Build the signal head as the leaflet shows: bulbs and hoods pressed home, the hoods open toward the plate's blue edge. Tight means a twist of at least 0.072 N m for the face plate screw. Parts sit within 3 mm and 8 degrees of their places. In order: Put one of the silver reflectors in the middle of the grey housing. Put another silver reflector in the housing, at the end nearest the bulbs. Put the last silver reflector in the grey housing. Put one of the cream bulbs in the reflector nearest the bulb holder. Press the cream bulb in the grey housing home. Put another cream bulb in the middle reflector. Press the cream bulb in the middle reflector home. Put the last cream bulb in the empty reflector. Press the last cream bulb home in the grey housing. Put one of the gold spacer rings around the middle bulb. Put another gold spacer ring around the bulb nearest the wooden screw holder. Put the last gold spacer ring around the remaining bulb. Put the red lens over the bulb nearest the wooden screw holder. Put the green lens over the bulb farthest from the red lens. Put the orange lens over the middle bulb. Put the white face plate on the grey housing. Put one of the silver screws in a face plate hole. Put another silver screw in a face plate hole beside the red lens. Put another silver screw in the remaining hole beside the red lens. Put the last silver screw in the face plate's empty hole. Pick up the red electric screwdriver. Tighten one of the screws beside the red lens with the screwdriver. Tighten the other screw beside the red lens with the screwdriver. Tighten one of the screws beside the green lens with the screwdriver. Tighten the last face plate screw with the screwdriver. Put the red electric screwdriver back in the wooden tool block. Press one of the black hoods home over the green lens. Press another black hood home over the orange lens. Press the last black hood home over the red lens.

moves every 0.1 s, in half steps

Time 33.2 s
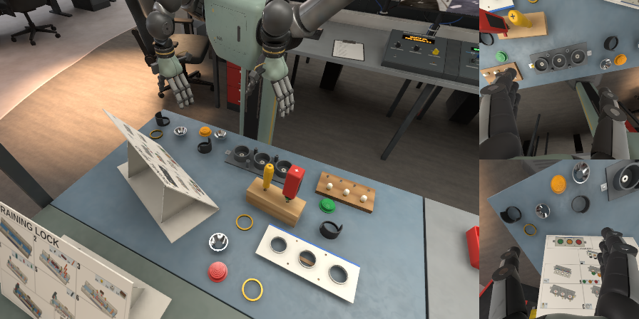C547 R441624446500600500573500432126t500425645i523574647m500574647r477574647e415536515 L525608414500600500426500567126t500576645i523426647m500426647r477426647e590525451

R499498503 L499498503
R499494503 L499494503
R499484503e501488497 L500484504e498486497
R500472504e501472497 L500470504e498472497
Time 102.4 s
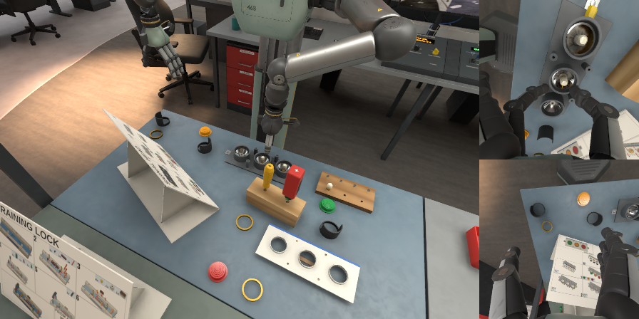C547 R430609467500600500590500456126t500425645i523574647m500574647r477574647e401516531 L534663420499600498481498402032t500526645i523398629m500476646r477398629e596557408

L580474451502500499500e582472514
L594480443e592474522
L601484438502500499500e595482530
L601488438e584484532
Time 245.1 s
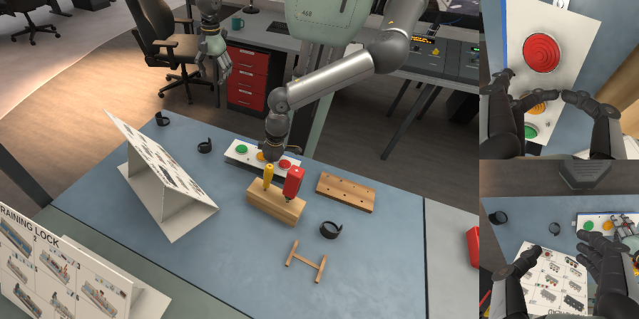C547 R479609454500600500592500461057t500462645i523536647m500536647r477536646e450518519 L534675404503599512476512404003t500513629i523422645m500492631r477414642e595565406

hold
L502498503t500502500m500498500
L502496503i500499499m500497500r500498499
L504486502498500501500t500506500i500496498m500494500r500496497
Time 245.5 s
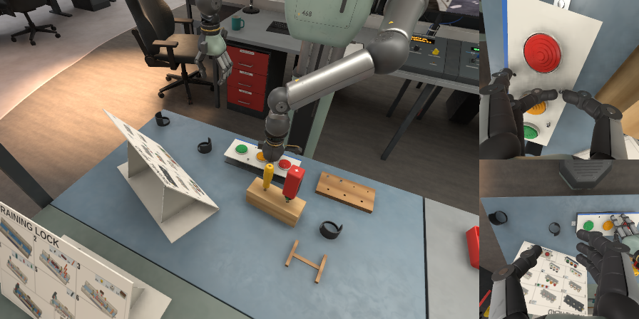C547 R479609454500600500592500461057t500462645i523536647m500536647r477536646e450518519 L534675404503599512476512404006t500514629i523421645m500490631r477415643e595565406

L504474500t500509501i500487493m500492500r500490493
L509462499498500501500t500506500i500485491
L518456498497500499500t500502500i500487491r500490493
L542460495496500500500i500490493r500491493
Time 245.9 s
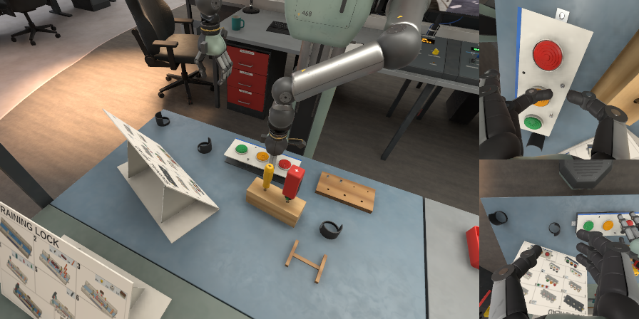C547 R478609454500600500592500461057t500462645i523536647m500536647r477536646e450518519 L537667404503599510476510403020t500520629i523406636m500483631r477404635e599560403

L568470492497498502500i500491493r500492494
L596480487495498503500t500499500e587476466
L615486484494498502500i500497497r500497497e599474470
L621490485494498502500
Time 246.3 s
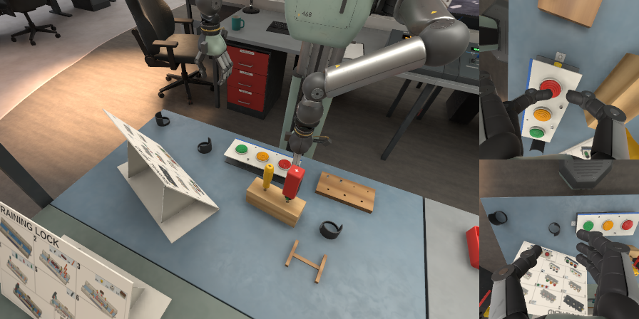C547 R479609454500600500592500461057t500462645i523536647m500536647r477536646e450519519 L555664401501600506477506403019t500520629i523398630m500483631r477400631e618554396

L623494486494498502500i500499499r500497497
L621500485494498502500
L621504482493498500500
L618510484494498499500e599494511
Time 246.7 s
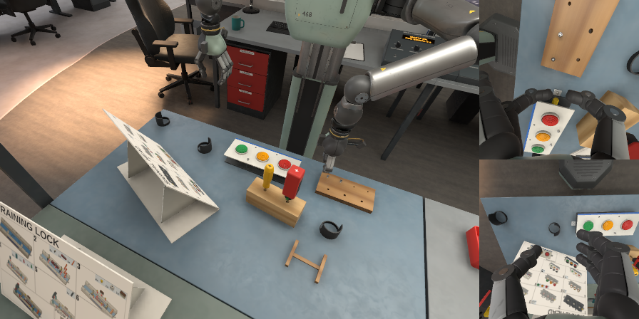C547 R479609454500600500592500461057t500462645i523536647m500536647r477536646e450519519 L585664397500600501479501402019t500519629i523397629m500483631r477400632e644552395

L610518487497498499500e591496516
L583530490
L557540492500498500500
L528542496
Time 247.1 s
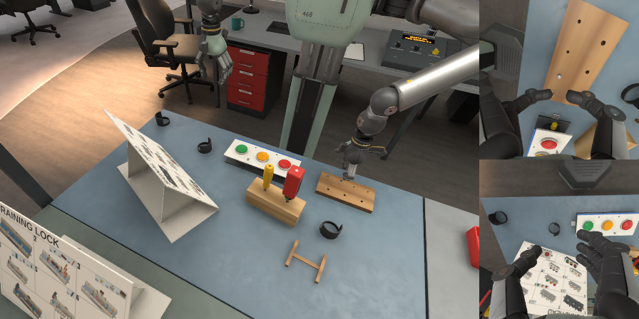C547 R479609454500600500592500461057t500462645i523536647m500536647r477536646e450519519 L601670395499600500480500402019t500519629i523397629m500483631r477400631e660554398

L510538501
L501520502
L499504503
hold
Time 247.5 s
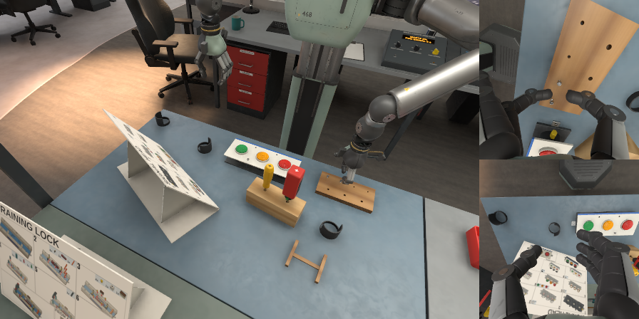C547 R479609454500600500592500461057t500462645i523536647m500536647r477536646e450519519 L602675394500600500481500402019t500519629i523397629m500483631r477400631e660557398

hold
hold
hold
L498500501
hold
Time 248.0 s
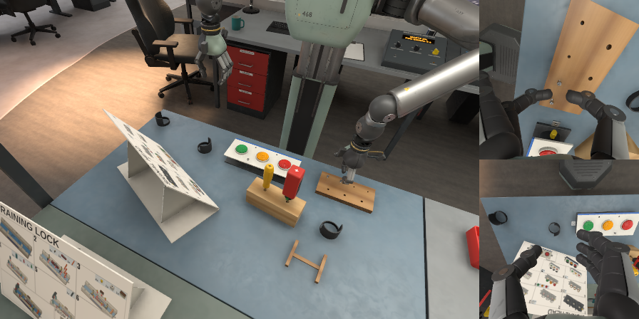C547 R479609454500600500592500461057t500462645i523536647m500536647r477536646e450519519 L602675395500600500481500402019t500519629i523397629m500483631r477400631e660557398

L498498501
hold
hold
hold
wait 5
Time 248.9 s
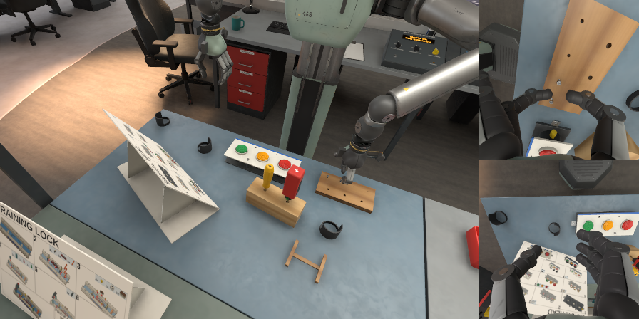C547 R479609454500600500592500461057t500462645i523536647m500536647r477536646e450519519 L601675394500600500481500402019t500519629i523397629m500483631r477400631e660557398

L502514503e498518501
L502528503e502532503
L504532502e497530502
L503528501e491524501
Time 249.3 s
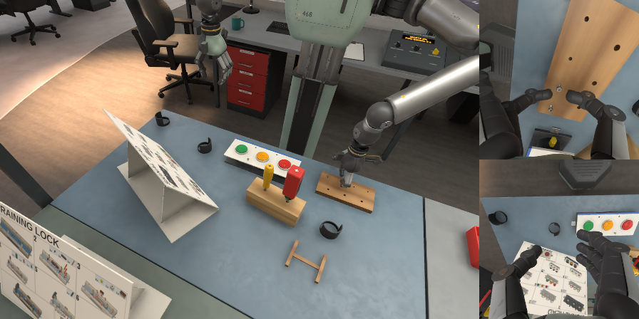C547 R479609454500600500592500461057t500462645i523536647m500536647r477536646e450519519 L602681394500600500481500402019t500519629i523397629m500483631r477400631e660561398

L502518503e493514500
L499504503
hold
hold
Lt500498500m500502500r500497498
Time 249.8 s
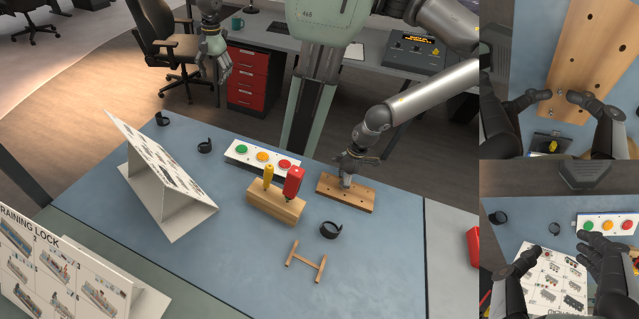C547 R479609454500600500592500461057t500462645i523536647m500536647r477536646e450519519 L602682395500600500480500402019t500519629i523397629m500483631r477400631e659563398

Lt500495500m500505500
Lm500505500
Lt500496500m500505500
Lt500496500m500505500
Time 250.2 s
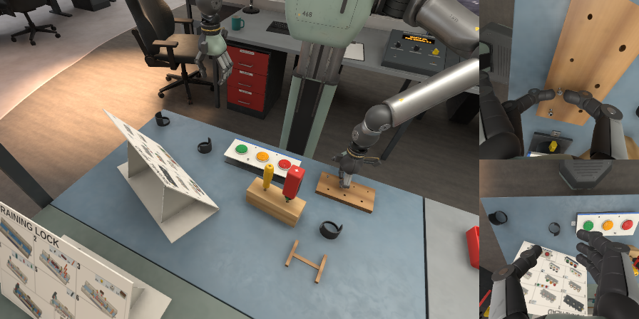C547 R479609454500600500592500461057t500462645i523536647m500536647r477536646e450519519 L602683395500600500480500402010t500515629i523397629m500487631r477398629e659563398

Lm500505500
Lt500496500m500505500
Lt500499500m500503500
Lt500499499i500501501m500503498r500501501
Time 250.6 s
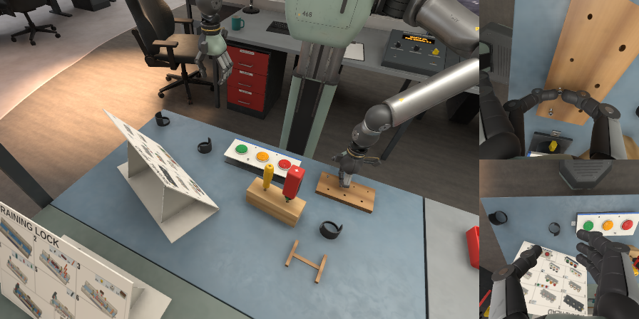C547 R479609454500600500592500461057t500462645i523536647m500536647r477536646e450519519 L602682395500600500480500402004t500513630i523397629m500491632r477397629e659563398

Lt500498497i500505504m500505496r500506505
Li500506505
Lt500496498i500506505m500505497r500506505
Li500506505m500506498r500506505
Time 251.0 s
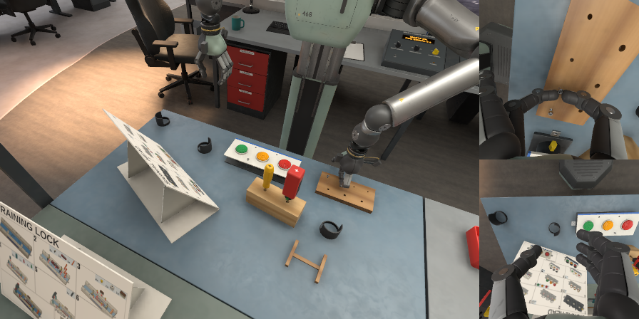C547 R479609454500600500592500461057t500462645i523536647m500536647r477536646e450519519 L602682395500600500480500402003t500513628i523402633m500492630r477403634e659563398

Lt500497499i500506505m500504499r500506505
Li500506504r500506504
L501496502i500503502m500505498r500502502
L501480502m500505497
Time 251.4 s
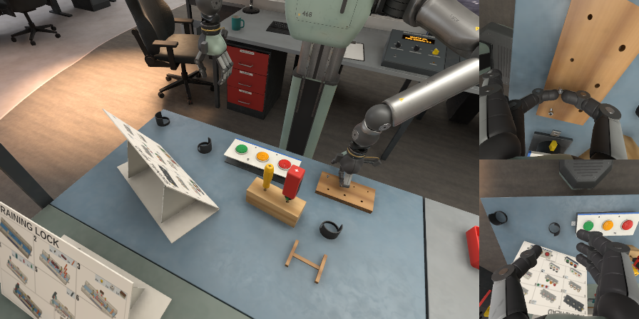C547 R479609454500600500592500461057t500462645i523536647m500536647r477536646e450519519 L602682395500600500480500402003t500513629i523409639m500492631r477409639e659563398

L497462502t500498499i500502501m500504498r500502501
L479452511i500501501m500503498r500500499
L457452522i500501500r500499499
L428454536500502500500r500500499
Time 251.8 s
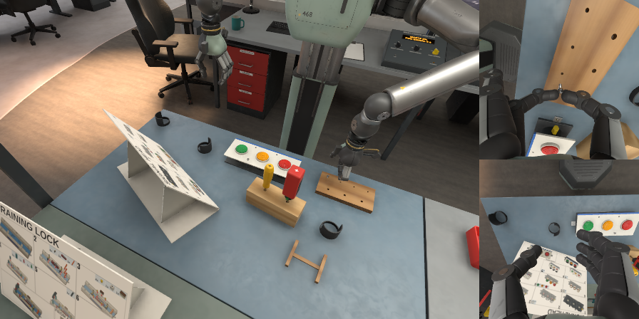C547 R479609454500600500592500461057t500462645i523536647m500536647r477536646e450519519 L597673397499600500481500402003t500513629i523410639m500492631r477409638e658559398

L405456544i500498498
L394460549499504498500i500499499r500501501e397486483
L391466553e386488489
L388470555502502499500e383498499
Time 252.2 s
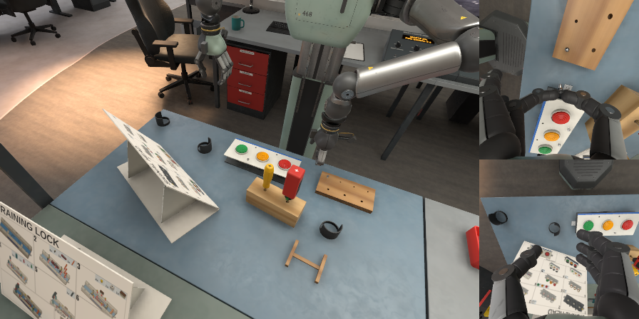C547 R479609454500600500592500461057t500462645i523536647m500536647r477536646e450519519 L574665407500600499478499402003t500513629i523410638m500492631r477409638e637556395

L390474554503502501500e384502507
L393482551501504502500e391504515
L402492548e395508522
L423508539
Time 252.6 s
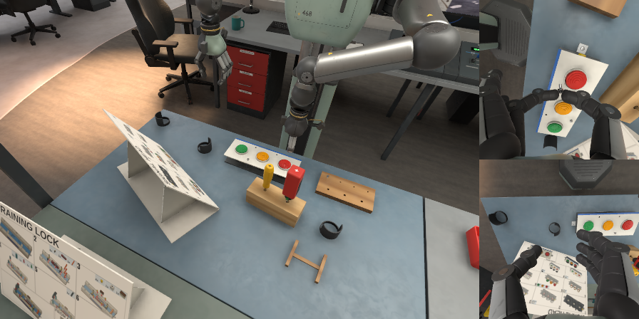C547 R479609454500600500592500461057t500462645i523536647m500536647r477536646e450518519 L550661418500600500477500403003t500513629i523410638m500492631r477410639e613557398

L448522526
L474534512
L495538503
L503522501
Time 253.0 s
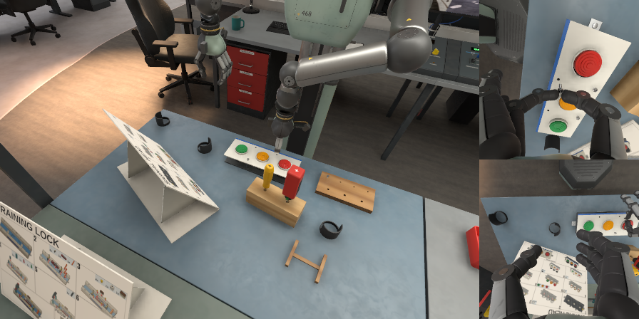C547 R478609454500600500592500461057t500462645i523536647m500536647r477536646e450518519 L542668421500600500477500403003t500513629i523410638m500492631r477410639e604562401

hold
L503498501
hold
hold
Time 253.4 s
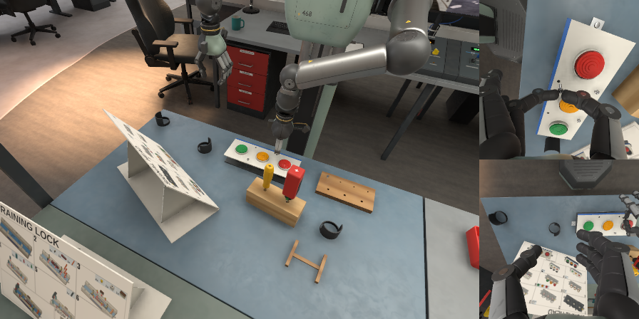C547 R479609454500600500592500461057t500462645i523536647m500536647r477536646e450518519 L542669422500600500476500403003t500513629i523410638m500492631r477410639e604563401

hold
L504498500
hold
hold
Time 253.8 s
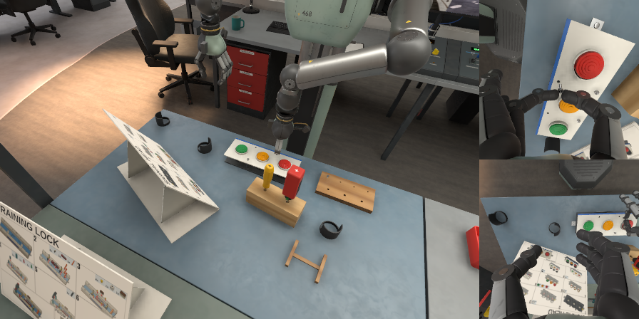C547 R479609454500600500592500461057t500462645i523536647m500536647r477536646e450518519 L543669421500600500476500403003t500513629i523410638m500492631r477410639e605563401

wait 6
L503506505t500497499m500504498
L501512509t500496498i500503502m500506497r500502501
L500514507i500506504m500506496r500504502
L500512504i500507504m500507496r500505503
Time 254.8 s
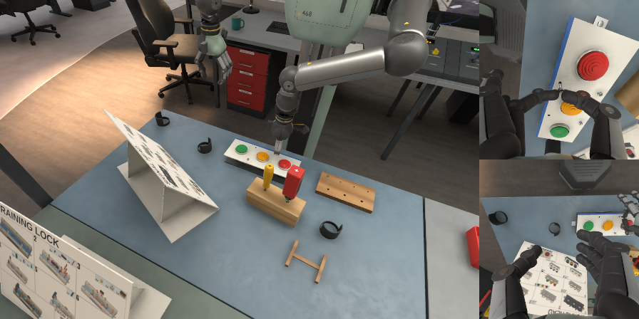C547 R479609454500600500592500461057t500462645i523536647m500536647r477536646e450518519 L542671422500600500476500403002t500513629i523412640m500492631r477412640e604564402

L501510502i500507504r500506504
L503506501i500506503r500507503
L503504501i500505503r500504502
L503504501
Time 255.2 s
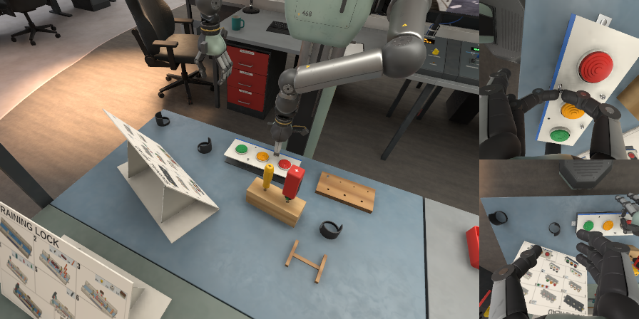C547 R479609454500600500592500461057t500462645i523536647m500536647r477536646e450518519 L542673422500600500476500403002t500513629i523419644m500492631r477419644e604566402

L503504501i500503501r500503501
Lt500495497i500501500m500508496
L506502501t500493496i500501500m500509495
L508502502m500510495
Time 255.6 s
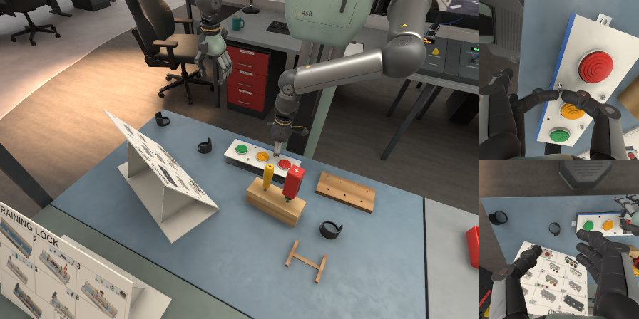C547 R479609454500600500592500461057t500462645i523536647m500536647r477536646e450518519 L542673422500600500476500403002t500513629i523422645m500492630r477422645e604566402

Lt500492495m500512493
Lt500491495m500513493
L504506502m500513492
L504508502
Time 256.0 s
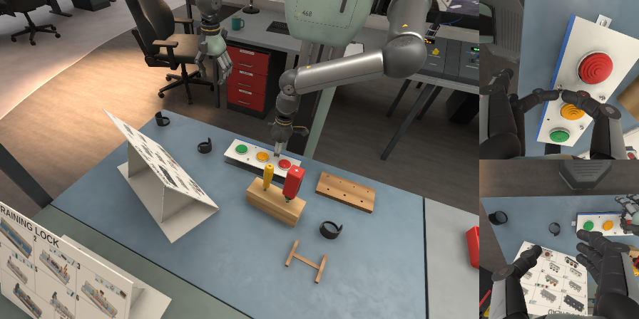C547 R479609454500600500592500461057t500462645i523536647m500536647r477536646e450518519 L543673422499600500476500403002t500513629i523422645m500493630r477422645e604566402

L504512502
L503516505
hold
L507510507t500489494m500510497
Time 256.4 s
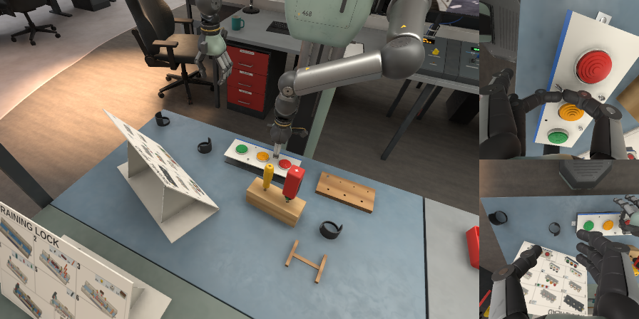C547 R479609454500600500592500461057t500462645i523536647m500536647r477536646e450518519 L542674422499600499477499403000t500514630i523422645m500496626r477422645e603567402

Lm500507498
hold
L509502511
L509484511
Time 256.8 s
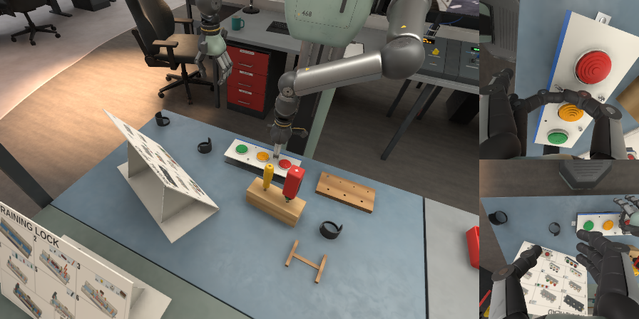C547 R479609454500600500592500461057t500462645i523536647m500536647r477536646e450518519 L542674421499600499477499403000t500514630i523422645m500500625r477422645e603566402

L508466509
L504464502t500489494m500508497
L503472501
L503488501t500489494m500509496
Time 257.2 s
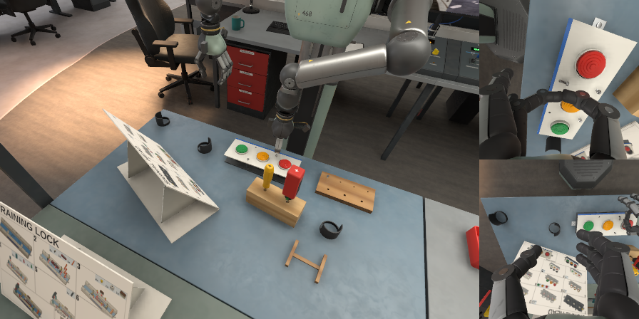C547 R479609454500600500592500461057t500462645i523536647m500536647r477536646e450518519 L543668423499600500476500403000t500512630i523422645m500499627r477422645e605563401

Lt500489493
L501502502m500510495
hold
Lt500490493i500502501m500509495r500502501
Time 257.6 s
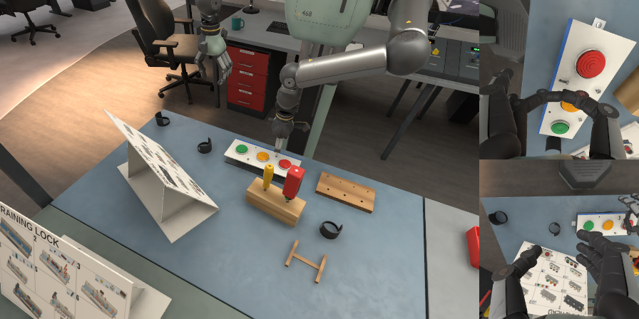C547 R479609454500600500592500461057t500462645i523536647m500536647r477536646e450518519 L543668423500600500476500403000t500511630i523422645m500498628r477422645e605563401

Lt500493495i500506502m500505498r500506503
L503496501500514500500t500496496i500501500m500501499r500500501
L502494499500532500500t500502498i500487493m500493502r500485492
L502492499500546500500t500507499i500475486m500486503r500480489
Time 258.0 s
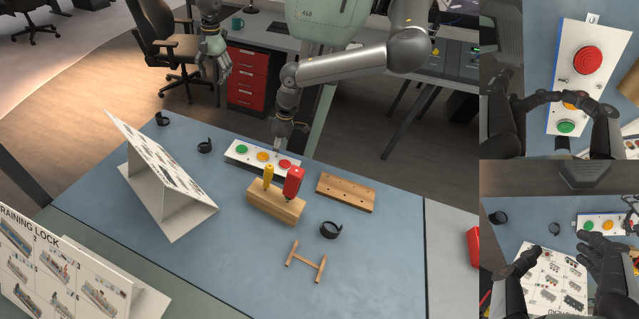C547 R479609454500600500592500461057t500462645i523536647m500536647r477536646e450518519 L542667422500600500461500408000t500512629i523418643m500495628r477417643e604562401

L503490498498554501500t500508500i500481489m500486503r500483490
L503490498498566501500t500506500i500487491r500487491
L502490499500576500500i500492493r500490492
L502490499500582500500m500499500
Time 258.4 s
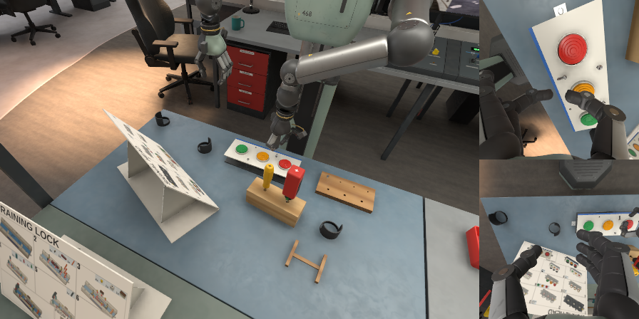C547 R479609454500600500592500461057t500462645i523536647m500536647r477536646e450518519 L543665422500600500420500440017t500518629i523400631m500483630r477401632e603557401

L501488497498586501500e486464504
L502490496498584501500t500499500m500501500r500498498e484460505
L502490496498582501500t500499500e489470505
L503492498500576500500e490474504
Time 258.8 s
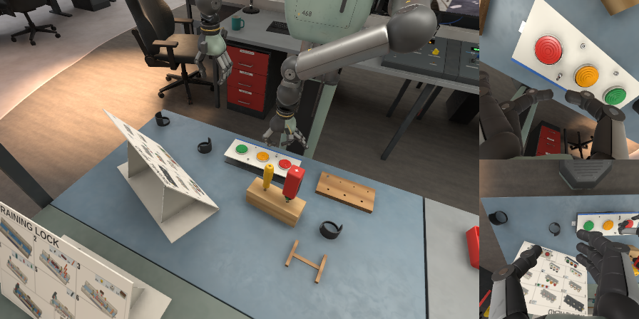C547 R478609454500600500592500461057t500462645i523536647m500536647r477536646e450518519 L542663421500600500400500500016t500518629i523398629m500484630r477398629e600549402

L502496499500568500500e489480505
L502508499500548500500
L503520501498526501500
L503516501
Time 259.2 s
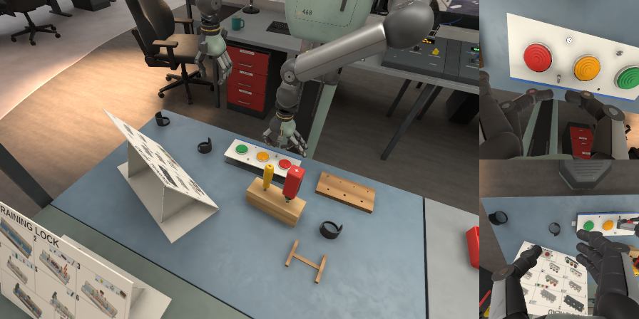C547 R479609454500600500592500461057t500462645i523536647m500536647r477536646e450518518 L542665420500600500404500529016t500518629i523398629m500484630r477398629e598548403

L503506501500502500500
hold
hold
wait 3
L502498503
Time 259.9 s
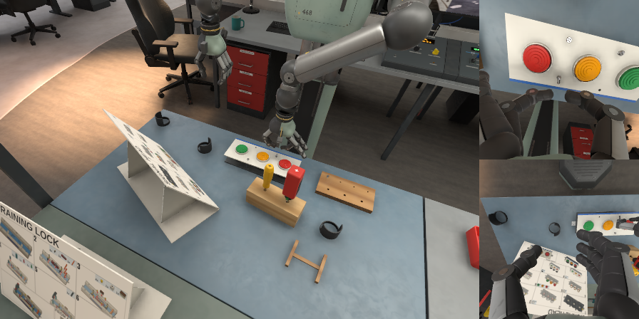C547 R479609454500600500592500461057t500462645i523536647m500536647r477536646e450518519 L542666420500600500405500530016t500518629i523398629m500484630r477398629e598548403

hold
hold
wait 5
L502508496500496500500
L505518492500494500500
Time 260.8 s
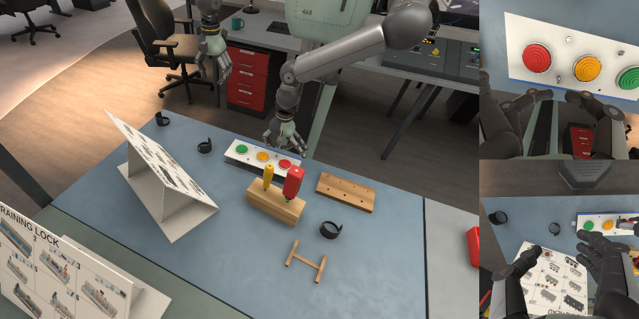C547 R479609454500600500592500461057t500462645i523536647m500536647r477536646e450518519 L542667420500600500404500529016t500518629i523398629m500484630r477398629e598549403

L505522492501492502500
L505520492501490502500
L504522495500492500500
L502522499500494500500
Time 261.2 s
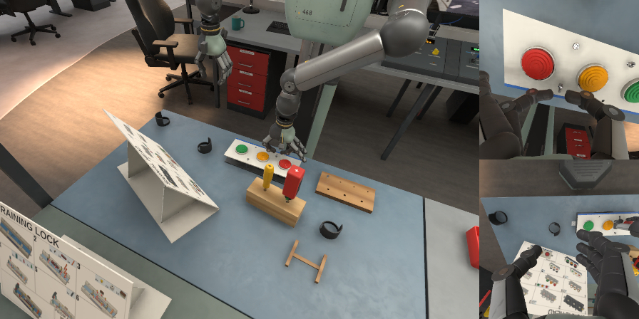C547 R479609454500600500592500461057t500462645i523536647m500536647r477536646e450518518 L543672419500600500403500523016t500518629i523398629m500484630r477398629e598553403

L500522500
L501520502498498501500
L503512501
hold
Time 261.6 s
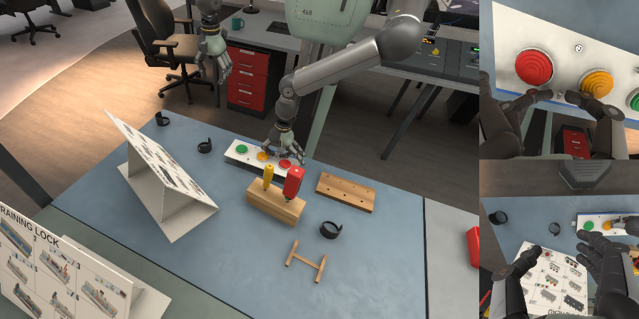C547 R479609454500600500592500461057t500462645i523536647m500536647r477536646e450518519 L542676418499600500402499521015t500517628i523398629m500484630r477398629e598556403

hold
Lt500501501
hold
hold
hold
hold
Lt500501501
hold
hold
L503504501
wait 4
